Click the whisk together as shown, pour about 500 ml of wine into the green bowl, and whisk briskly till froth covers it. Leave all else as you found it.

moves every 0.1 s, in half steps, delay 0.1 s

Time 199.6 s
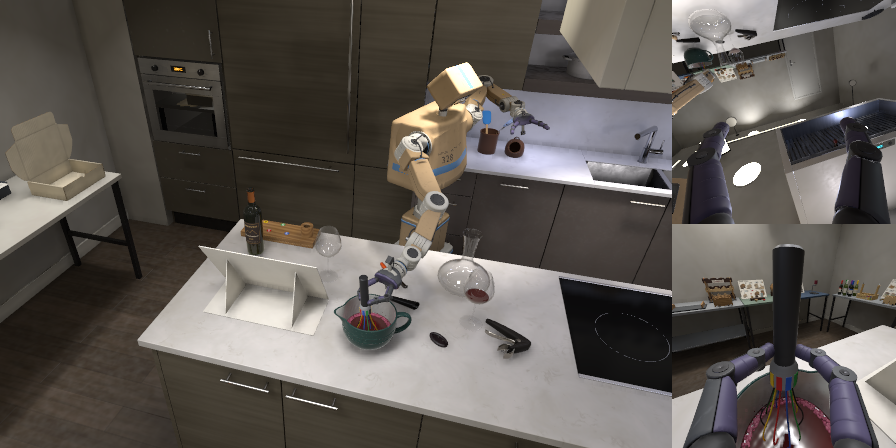C532 R522742535431514429429504570019t500483645i500519646e595716635 L720684752491507401597480490126t500575646i500426647e698670872

R626492584529528498500
R626490478500486492500e547474509
R550494380470454487500
R420502418474472496500
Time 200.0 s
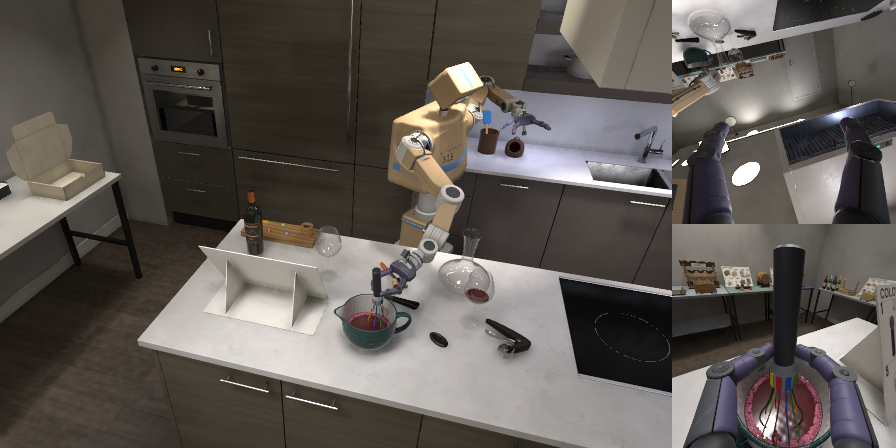C532 R540741539430519431430501572019t500483645i500518646e610712639 L723685753491507401598481490126t500575646i500426647e699670872

R331502521495510511500
R433496587518532510500
R594494608534538502500
R644490527513506495500
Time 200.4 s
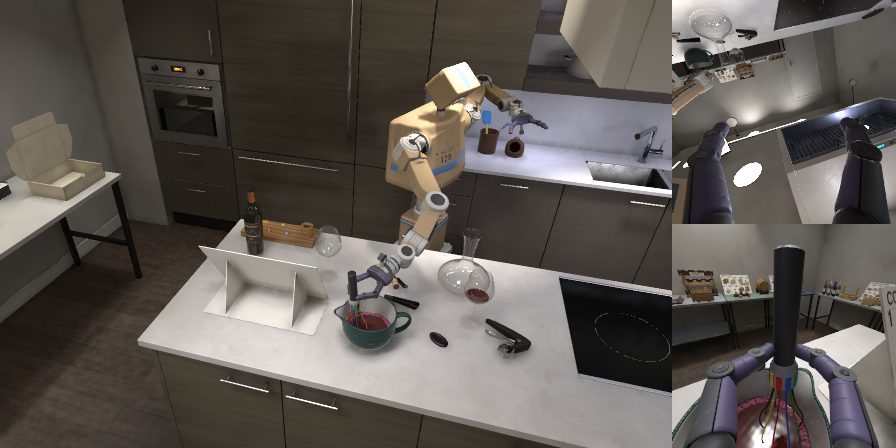C532 R524743543424518437436497577019t500483645i500518646e598716636 L719684752491507401597480490126t500575646i500426647e698670872

R586492403476462488500
R470500390469460491500
R349504478487494505500
R375500564509526512500e481506496
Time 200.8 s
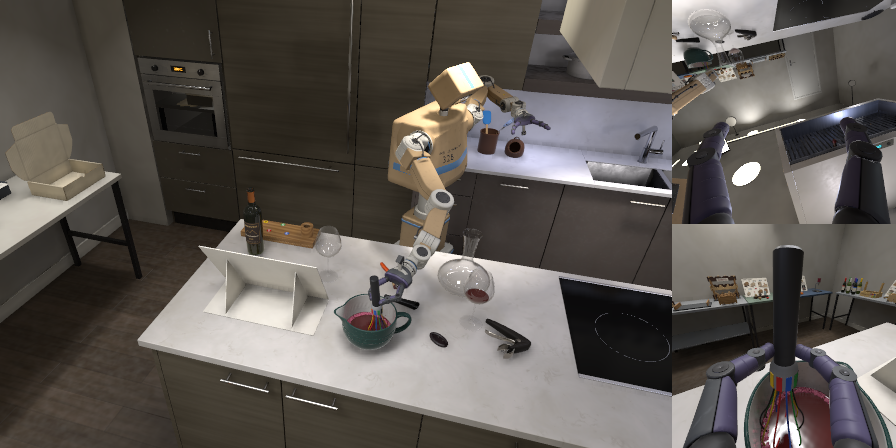C532 R532742532435515426426506566019t500483645i500518646e599715636 L721684752491507401597480490126t500575646i500426647e698670872

R532494610529540507500
R639492567526520496500
R614492450492478488500
R524498378468454488500
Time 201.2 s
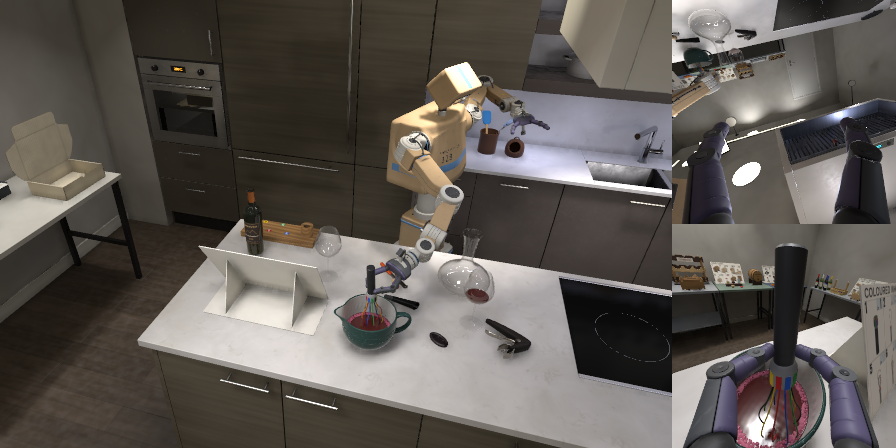C532 R538742545424522438436496577019t500483645i500518646e611712639 L723685753491507401598481490126t500575646i500426647e699670872

R397502439477480501500
R341500531500514510500
R466496595522534509500
R610494601533534501500
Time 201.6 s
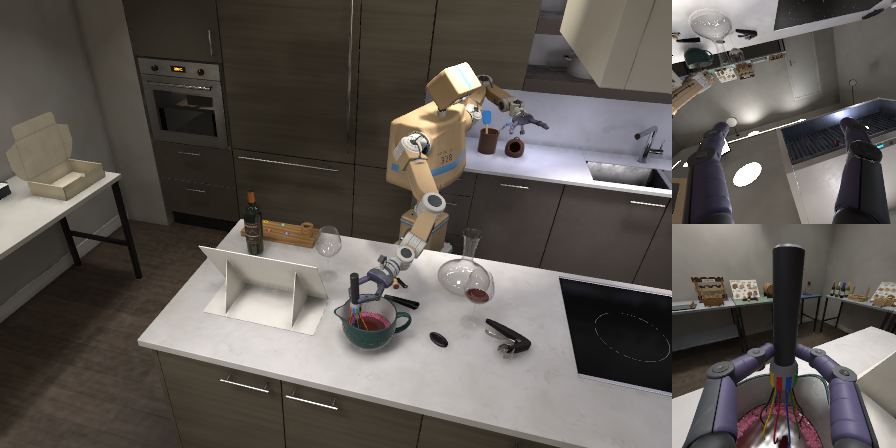C532 R518743539427515433432501574019t500483645i500518646e594717635 L719684752491507401597480490126t500575646i500426647e698670872

R633490500506496491500e568466516
R569492387473456485500e446504477
R446502405473466494500e393530467
R336502497490502510500e398532481
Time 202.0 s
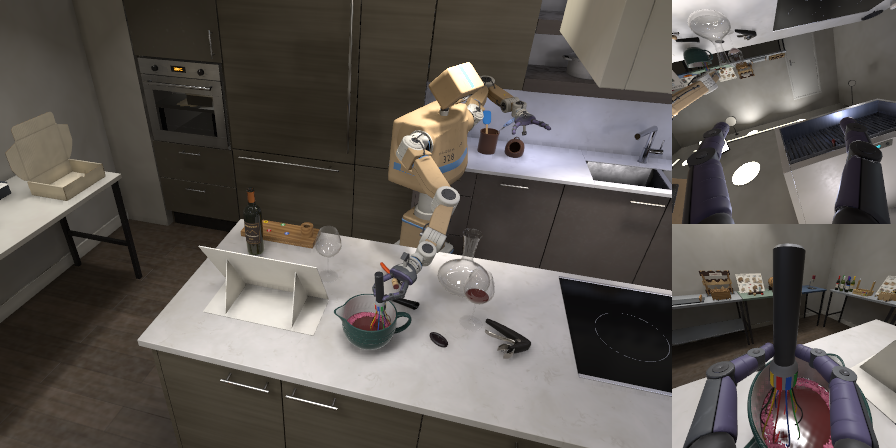C532 R539741533435517426426506567019t500483645i500518646e605713637 L723685753491507401598481490126t500575646i500426647e699670872

R401498574514528511500
R565496611532540503500
R642490543517512496500
R595492417482466490500
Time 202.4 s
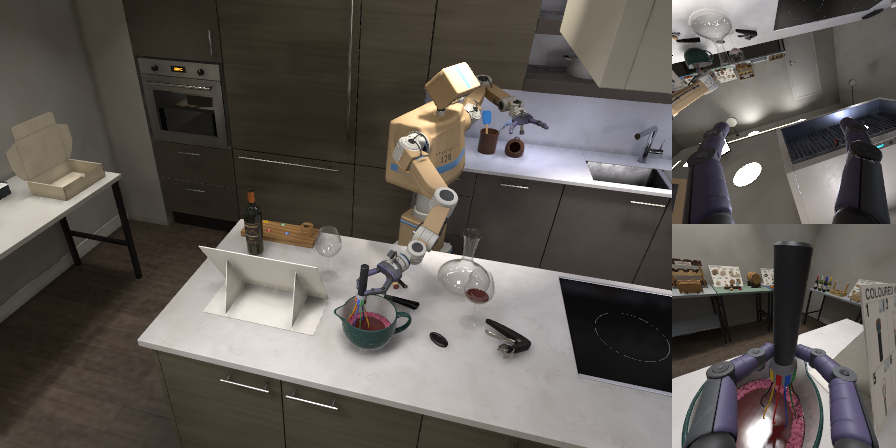C532 R532743547422521441439494579019t500483645i500518646e606713638 L721684752491507401597480490126t500575646i500426647e698670872

R511498400476466490500
R448502486496500501500
R446498537507516506500
R483492529
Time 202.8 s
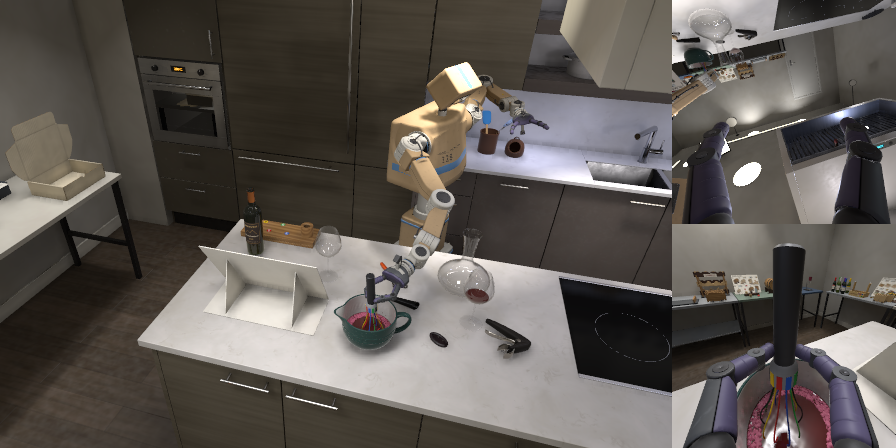C532 R532743537429517432431501573019t500483645i500518646e602714636 L720684752491507401597480490126t500575646i500426647e698670872

hold
hold
R498496502500502500500
hold
